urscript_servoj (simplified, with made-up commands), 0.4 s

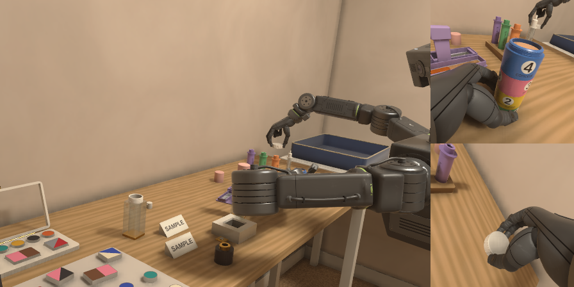R joints 106 40 -106 53 118 -58 -25, 683 -288 101, 0 -1 -100, 83 55 0, 34, tips 13 17 104, 20 64 105, 5 63 105, -9 35 47, -18 35 43. L joints 84 53 -102 134 26 -33 124, 418 1 18, -10 -78 -61, -99 14 -1, 35, tips 14 -15 105, 21 -62 106, 6 -63 105, -8 -35 47, -18 -35 43. Torso joints 537. Base. Camera -162 1094 432, 63 -75 -21, -75 -66 10
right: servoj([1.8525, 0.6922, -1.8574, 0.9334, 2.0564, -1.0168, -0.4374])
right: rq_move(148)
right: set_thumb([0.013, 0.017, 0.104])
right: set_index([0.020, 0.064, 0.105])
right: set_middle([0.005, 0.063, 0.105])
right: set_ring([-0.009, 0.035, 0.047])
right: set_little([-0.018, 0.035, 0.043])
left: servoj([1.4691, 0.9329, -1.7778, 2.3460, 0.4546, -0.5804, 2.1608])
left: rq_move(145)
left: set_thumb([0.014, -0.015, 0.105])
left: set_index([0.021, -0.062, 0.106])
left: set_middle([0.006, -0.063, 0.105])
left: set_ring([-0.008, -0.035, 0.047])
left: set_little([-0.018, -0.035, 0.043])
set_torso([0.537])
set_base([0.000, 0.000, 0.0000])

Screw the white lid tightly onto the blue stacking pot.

right: servoj([1.9319, 0.5428, -1.7035, 0.6330, 2.1890, -1.4159, -0.8394])
right: rq_move(195)
right: set_thumb([0.016, 0.049, 0.093])
right: set_index([0.018, 0.045, 0.100])
right: set_middle([0.005, 0.046, 0.099])
left: servoj([1.4649, 0.9311, -1.7783, 2.3441, 0.4506, -0.5815, 2.1619])
left: rq_move(190)
left: set_thumb([0.016, -0.049, 0.093])
left: set_index([0.018, -0.044, 0.101])
left: set_middle([0.005, -0.045, 0.099])
left: set_ring([-0.008, -0.035, 0.048])
